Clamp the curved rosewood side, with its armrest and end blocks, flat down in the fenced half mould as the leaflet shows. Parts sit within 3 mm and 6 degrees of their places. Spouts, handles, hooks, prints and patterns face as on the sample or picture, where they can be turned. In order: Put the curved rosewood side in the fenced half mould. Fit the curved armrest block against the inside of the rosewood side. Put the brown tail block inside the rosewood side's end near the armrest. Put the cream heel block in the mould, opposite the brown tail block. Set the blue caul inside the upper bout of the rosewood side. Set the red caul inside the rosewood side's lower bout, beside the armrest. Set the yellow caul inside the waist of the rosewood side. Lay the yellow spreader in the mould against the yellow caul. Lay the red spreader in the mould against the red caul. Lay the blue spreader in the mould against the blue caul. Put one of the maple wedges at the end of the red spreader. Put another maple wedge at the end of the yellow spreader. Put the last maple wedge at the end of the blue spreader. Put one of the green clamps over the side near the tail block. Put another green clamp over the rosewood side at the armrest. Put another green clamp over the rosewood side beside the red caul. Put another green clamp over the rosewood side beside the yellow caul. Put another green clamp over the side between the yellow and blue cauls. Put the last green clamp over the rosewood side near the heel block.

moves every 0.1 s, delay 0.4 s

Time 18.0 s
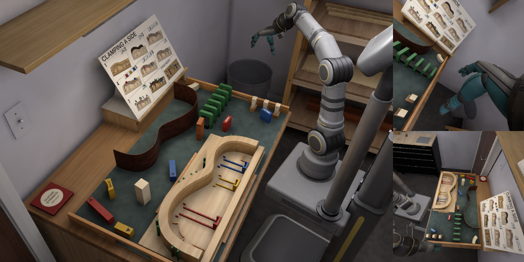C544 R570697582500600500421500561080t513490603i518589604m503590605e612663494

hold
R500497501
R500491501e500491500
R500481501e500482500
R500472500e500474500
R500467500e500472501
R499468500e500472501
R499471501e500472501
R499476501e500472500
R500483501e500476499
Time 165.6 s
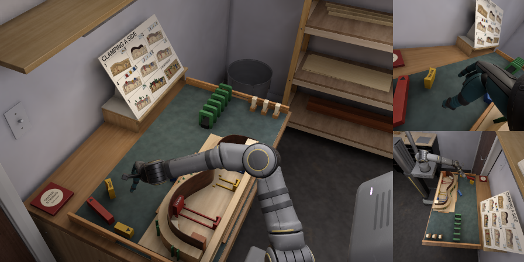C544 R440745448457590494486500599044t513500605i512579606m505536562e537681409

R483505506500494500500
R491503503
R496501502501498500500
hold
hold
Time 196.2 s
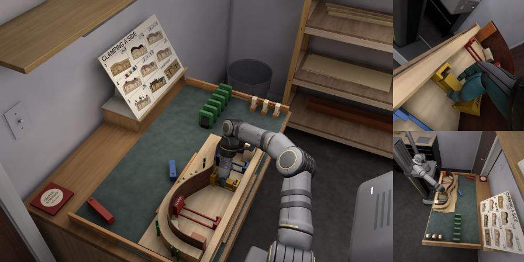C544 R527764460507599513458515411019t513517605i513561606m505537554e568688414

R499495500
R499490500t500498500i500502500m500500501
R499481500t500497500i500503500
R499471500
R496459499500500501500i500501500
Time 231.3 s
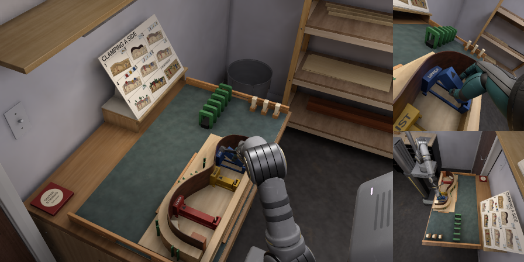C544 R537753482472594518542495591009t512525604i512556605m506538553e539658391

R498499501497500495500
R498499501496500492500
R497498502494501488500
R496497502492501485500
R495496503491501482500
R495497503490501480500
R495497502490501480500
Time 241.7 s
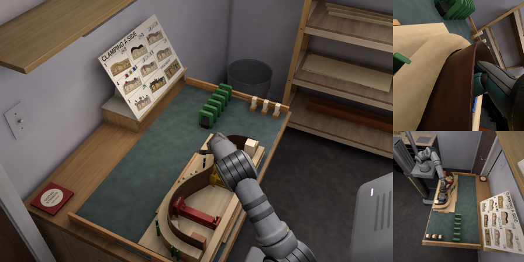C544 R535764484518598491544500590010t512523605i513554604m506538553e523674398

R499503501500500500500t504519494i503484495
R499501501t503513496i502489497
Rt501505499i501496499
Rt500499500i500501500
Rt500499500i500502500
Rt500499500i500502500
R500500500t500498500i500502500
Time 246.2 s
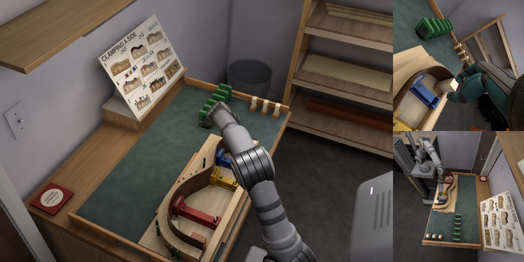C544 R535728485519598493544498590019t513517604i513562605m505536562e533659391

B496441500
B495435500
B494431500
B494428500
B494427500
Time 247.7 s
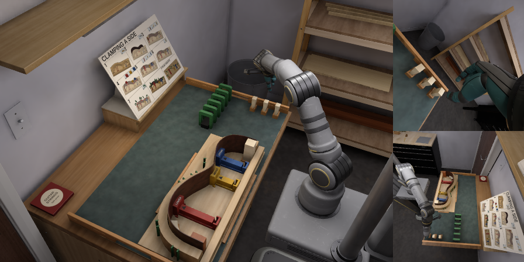C544 R583728564519598493544498590019t513517604i513562605m505536562e581659471

B499488500
hold
hold
hold
hold
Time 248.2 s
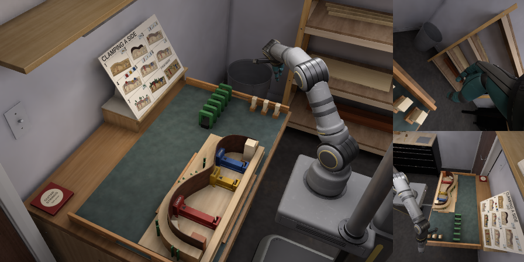C544 R592728579519598492544499590019t513517604i513562605m505536562e589659484

hold
R500496500t500497500i500503500
R499492500
R495488499500500501500
R491488498501500502500t500499500
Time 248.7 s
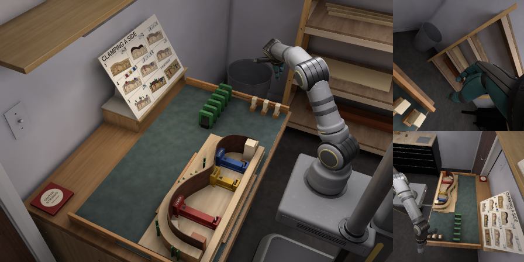C544 R592728579519598493544498590019t513517604i513562605m505536562e589659484

R483496496501501504500
R476507495502501505500
R469521494503501507500
R465531493503501508500
R463537492503501509500
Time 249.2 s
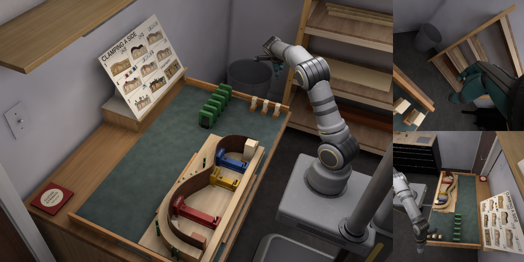C544 R590725578518598493544498590023t513514604i513565606m505536562e589658483

R464538492503501508500
R468534493503501507500
R474528495503501506500
R482520496
R488513498501500503500
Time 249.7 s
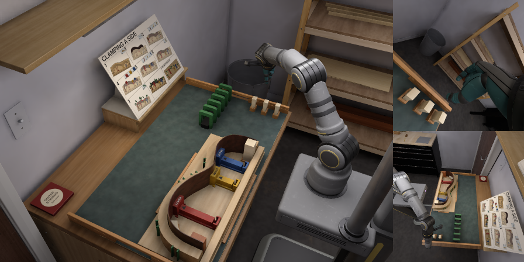C544 R577734576508600497545500589023t513514604i513565606m505536562e584661482

R493507499
hold
R499501500500500501500
hold
hold
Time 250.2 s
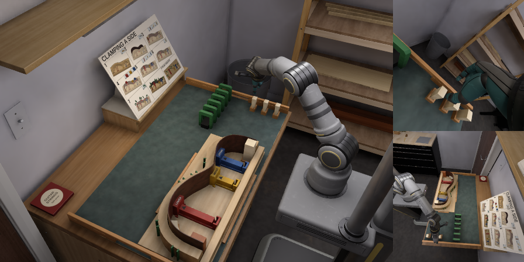C544 R568744574501600500546500589023t513514604i513565606m505536562e580664483

hold
hold
R500503500t500502500i500498500
R499507499t500506499i500494499
R499516498t500502500i500498500
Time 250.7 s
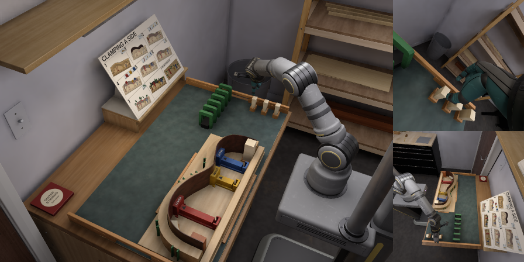C544 R567745574500600500546500589023t513514604i513565606m505536562e580664483

R499523497t500506499i500494499
R499529498t500499500i500501500
R500530499
R500524500501500500500
R500517500
R500509500
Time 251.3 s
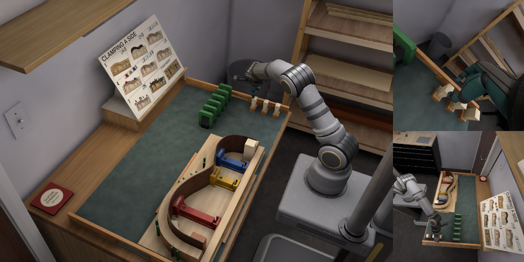C544 R567751573500600500546500589016t513519604i513560605m505536562e578666484

R500504500
hold
R500501500
hold
Rt500504500i500496500
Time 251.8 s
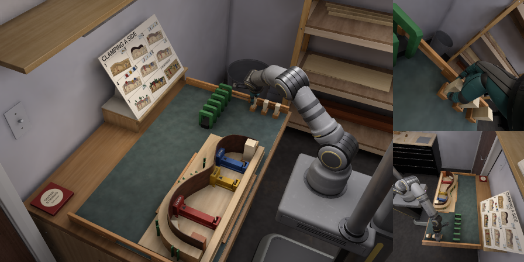C544 R567758573500600501546500589019t513517604i513562605m505536562e576669485

hold
Ri500496500
Rt500503500i500496500
Rt500503500i500496500
Ri500496500
Rt500500501i500498500
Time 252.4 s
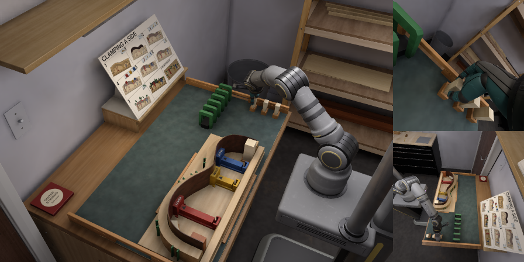C544 R567759573500600501546500589014t513520604i513559605m505536562e575670485

Rt500503499i500496499
Rt501508498i501492498m500500498
Rt501512497i501489497m501500497
hold
Rt501511497i502488497m500500497
Ri502488497m500500497
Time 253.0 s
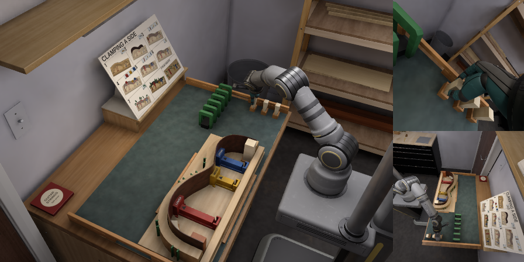C544 R567759573500600501546500589011t513522604i513556605m505536562e575670485

hold
Rm500500497
hold
R500499500t501514496i502486495m500500498
R500495500t502521493i503480492m500501499
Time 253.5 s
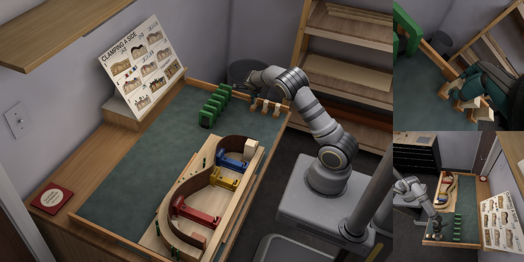C544 R567759573500600501546500589009t513523604i513555605m505536557e575670485

R500490500t502522493i503479492m500501499
R500480500t502522492i503479492m500501499
R500469500t502522492m500501499
R498456496
R494447491
R488444479
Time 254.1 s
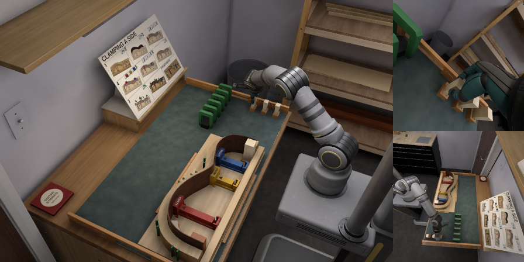C544 R567757573500600500546500589009t513523604i513554605m505537554e576668484

R481445468
R476453456
R472462448
R469472441
R468480438
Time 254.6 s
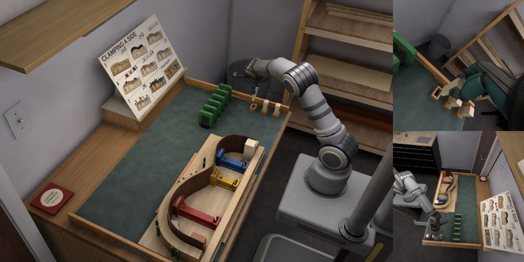C544 R565738569500600501546499589009t512524604i515555605m505538553e582659476

R468486436
R469491435t504521492i501478491
R469495433
R470498433
R471500432
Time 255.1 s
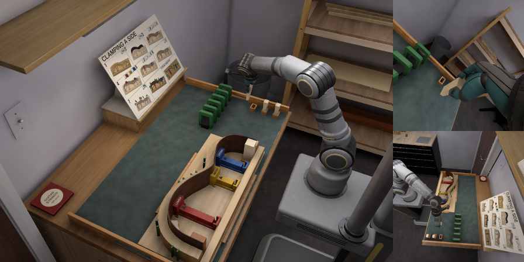C544 R553725547500600501546499589009t512524604i515555605m505538553e588650462

R472502432
R473504432
R475505432
R476505432
R477505431
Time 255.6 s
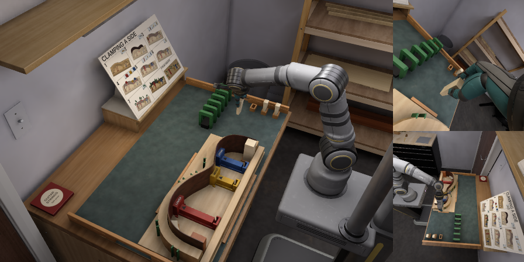C544 R541723520500600501546499589009t514524604i513554605m505538553e592648454

R478505431499499500500
R479506431
R481506430
R482506430
R483505430
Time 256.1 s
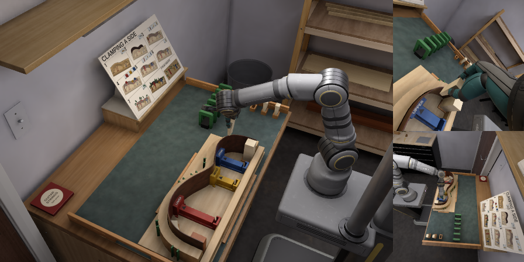C544 R530725491500600501546499589009t514524604i513554605m505538553e590648448

R483505430t501521492
R484505430
R486506429
R487507429
R489509430
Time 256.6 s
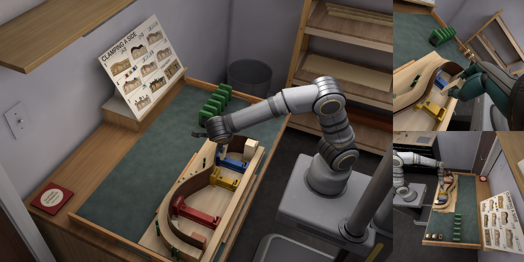C544 R522727463500600501545499589009t514524604i513554605m505538553e585651441

R490515434
R492521441
R494527455
R496530470
R498525485t500521492
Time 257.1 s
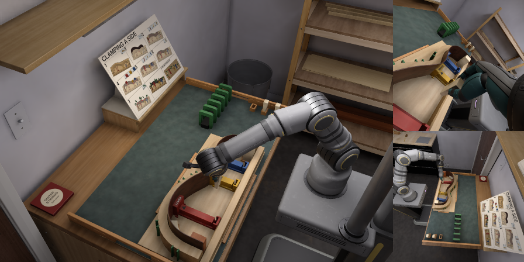C544 R516730433500600501545499589009t514524604i513554605m505538553e576659431

R500518494
R500510499
R500505501
R500502501
hold
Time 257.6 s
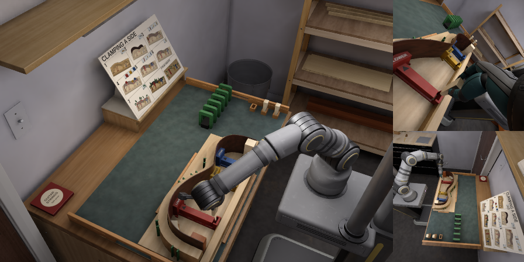C544 R514741417500600501545499589009t513524604i513554605m505538553e571666424

hold
hold
hold
hold
hold
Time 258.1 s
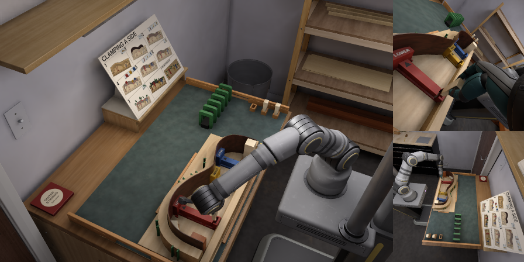C544 R514743417500600500545500589009t512524604i513554605m505538553e570667424

hold
hold
R500499502
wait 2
R503503504495499502500e503492509
R505506506491499504500
R506508508487499506500
R505508508487500506500
R503507506491500505500
R501506504495500503500
R502504504
R502502504500500500500
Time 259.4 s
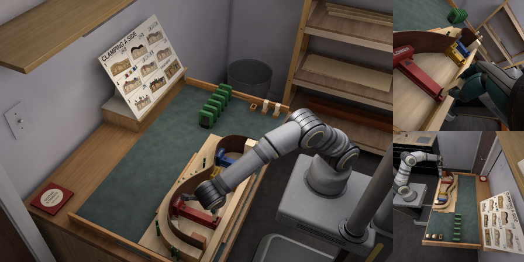C544 R516745418496599491544510589009t512524604i513554605m505538553e573662429

R501500501505500497500
R498500497510500495500
R497502494514500493500
R496503493514500493500
R498504495510500495500
